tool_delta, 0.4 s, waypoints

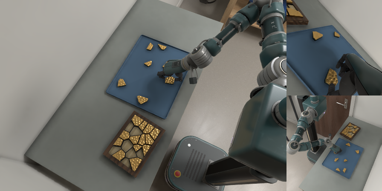R 133 879 493, 0 100 0, -98 0 19, 29, tips 16 16 107, 16 78 107, 6 44 74, -10 40 66, -21 39 59. Base. Camera 1759, 0 91 42, 100 0 0

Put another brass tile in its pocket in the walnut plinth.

R499499514500500499493t501505500i501495500m500500500r500500500l500500500
